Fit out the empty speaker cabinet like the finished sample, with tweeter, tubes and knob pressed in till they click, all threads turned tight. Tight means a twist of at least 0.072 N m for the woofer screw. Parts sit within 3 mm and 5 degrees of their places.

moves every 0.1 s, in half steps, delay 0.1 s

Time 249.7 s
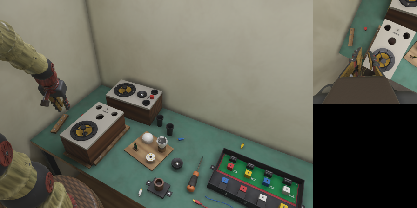C540 R393679454493594534599510493021e413546353

R418516548497524514500
R428530541495524514500
R443552529487524511500
R457570522480524507500
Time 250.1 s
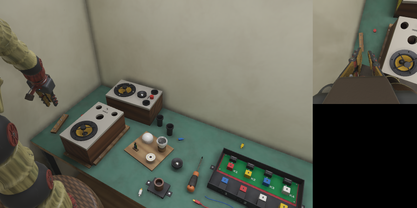C540 R379682463491594532596517478021e408549364

R469588517470524503500
R477596511466524498500
R484600507466522494500
R484596505470516495500
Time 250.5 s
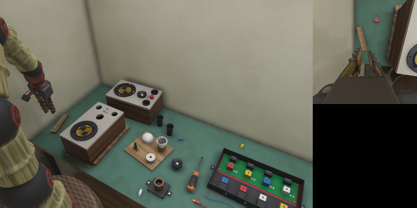C540 R371700467494599514590512458021e400559384

R486584503482508497500
R486570503
R490548500
R494530500
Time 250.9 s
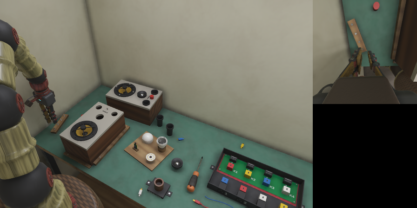C540 R368719469497600499587502450021e394572400

R498518502
R498514500
R498506500
R498500498
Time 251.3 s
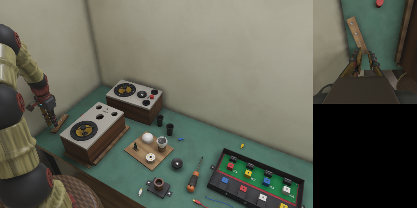C540 R367724469497600500587503450020e393576403

hold
hold
R502496498
hold
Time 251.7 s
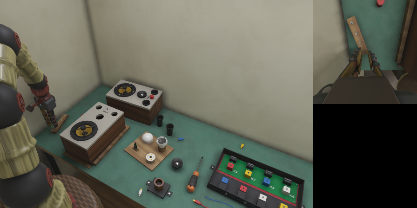C540 R367725469497600501587503450020e392576403

hold
hold
R496508502500502500497
R494518506
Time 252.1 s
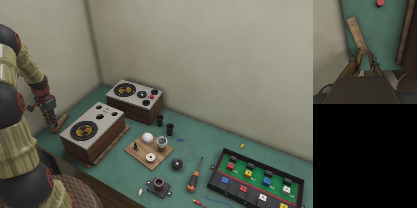C540 R367725470497600501586503450021e392577404

R496524506
R498518502
R500514498
R500510496
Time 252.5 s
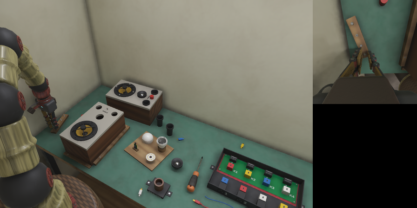C540 R366730471497600500586503449017e391580406

R500506496
hold
hold
R500496498502500500483
hold
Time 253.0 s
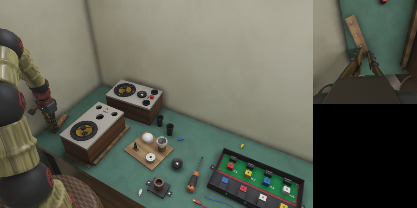C540 R366732471497600500586503449017e391581407

hold
hold
hold
hold
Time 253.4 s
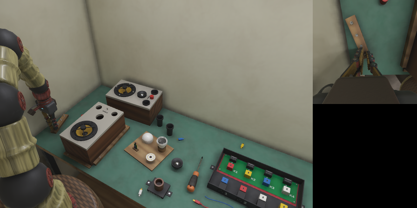C540 R366732471497600501586503450009e391581406

hold
hold
hold
hold
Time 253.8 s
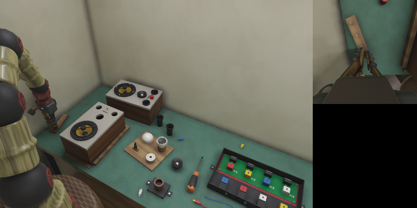C540 R366732471497600501586503449008e391581406

R502492498
R502488498
R500480498
R500476496
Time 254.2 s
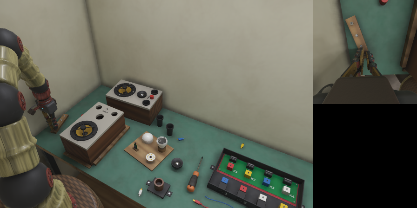C540 R366730471497600501586503449008e391580406

R504464494
R508452492500496500500
R515428489500476498500
R517408487502454498500
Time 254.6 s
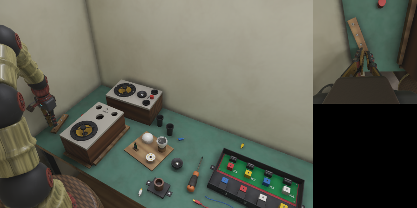C540 R367723470497600501588503452008e393574401

R521394485512430499500
R525392483524414499500
R535400478532408495500
R547412470535408490500
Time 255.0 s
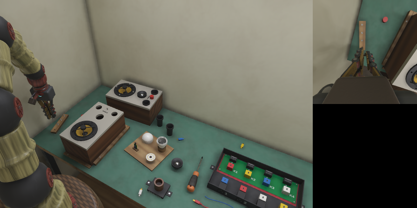C540 R372702468494599512600505502008e401559384

R564434459529408483500
R576454453523408477500
R588472448511408472500
R593486442503410468500
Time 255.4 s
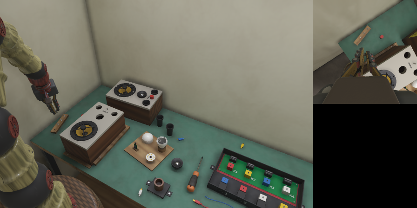C540 R385690459492596527577488563008e410550366

R595494440499410468500
R597498438497410468500
R597500436497410468500
R597502436497408468500
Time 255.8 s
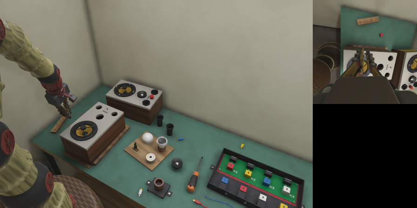C540 R405689448496597524520478595008e416547356

R593506440493408470500
R587508446489410473500
R570516457485414477500
R549520468483420483500
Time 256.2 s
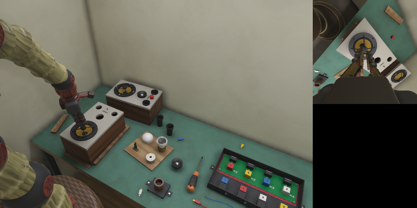C540 R421690437500598519461482590008e418546352

R529522479480434489500
R517520487480450495500
R510516490482464497500
R506512492486474499500
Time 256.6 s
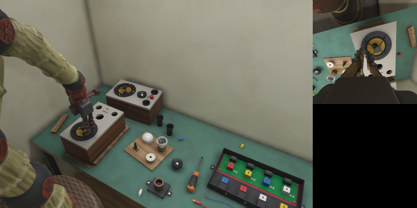C540 R429696432500600505420497560008e421548360

R502506494492484500500
R502502494496492500500
R500498496498496500500
hold
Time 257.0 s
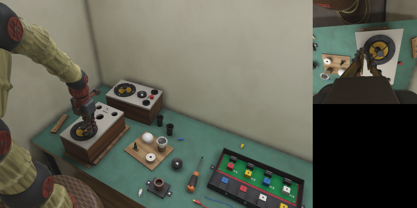C540 R429697432500600499414501552008e421549364

hold
hold
R502500498
R502504498
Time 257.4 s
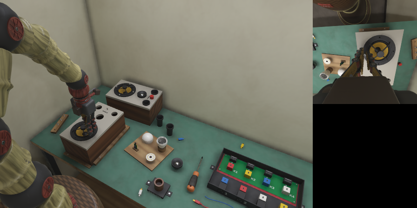C540 R429697432500600499414501551008e421549364

R502508498
R500510498
R500510496
R500508496
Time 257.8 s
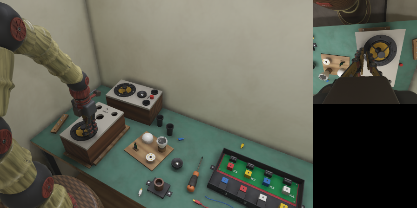C540 R429700432500600499414501551008e421550366

R500508496
R500494498
hold
hold
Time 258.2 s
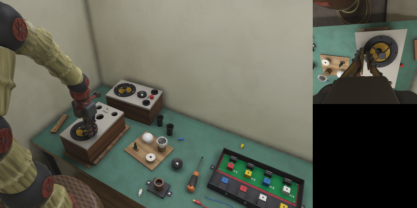C540 R429700432500600499414501551008e421550366

hold
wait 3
R502498498
hold
hold
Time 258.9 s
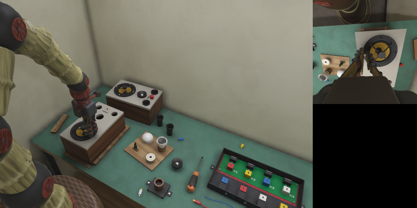C540 R429700432500600499414501551008e422550366

R500498498
R498498496
hold
hold
R500496496
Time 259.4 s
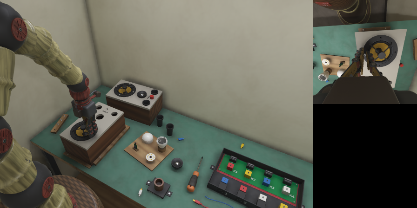C540 R429700432500600499414501551008e421550366

R502496496
hold
hold
R502498498
hold
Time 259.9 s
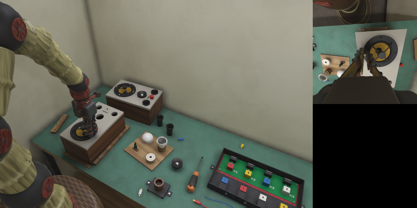C540 R429700432500600499414501551008e422550366

R500498498
R498500498
R498504496
R500506496
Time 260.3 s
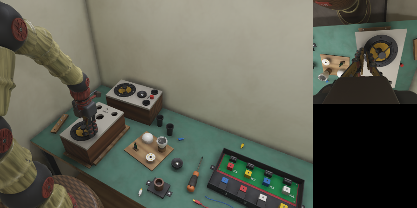C540 R429701432500600499414501551008e422550367

R500506498
hold
R500496498
hold
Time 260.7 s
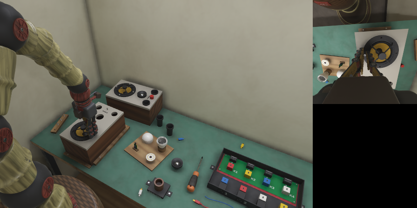C540 R429702432500600499414501551008e422551367

hold
hold
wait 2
R500498500500548500500
R498498502500596500500
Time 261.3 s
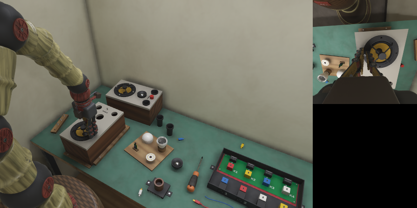C540 R429702432500600499416501553008e422551367

R498498502502618500500
R498498502502620500500
R500498504502620500500
R502498504500622500500
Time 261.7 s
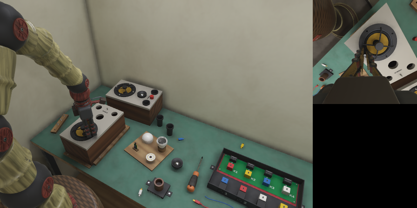C540 R429702433500600499483501599008e422551368

R502498502500622500500
R504500502502620500500
R504500502502620500500
R506498500500620500500
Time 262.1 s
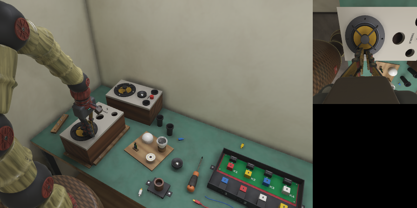C540 R429702434500600499555501583008e422551369

R506498500500622500500
R506500498500622498500
R506498496502620498500
R506498496502620500500
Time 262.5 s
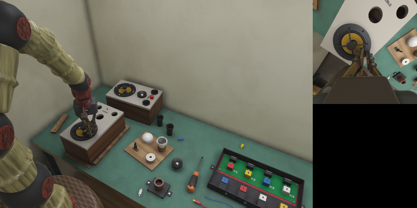C540 R430702434500600499600500501007e422551369

R506498494502620500500
R506498494500622500500
R504498492500622500500
R504498492500620500500
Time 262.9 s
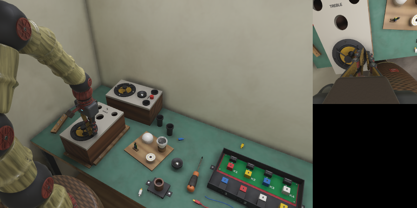C540 R431702434500600499566499425007e423551369

R502498492500620500500
R500498492500620500500
R500498492500620498500
R498498492500620498500
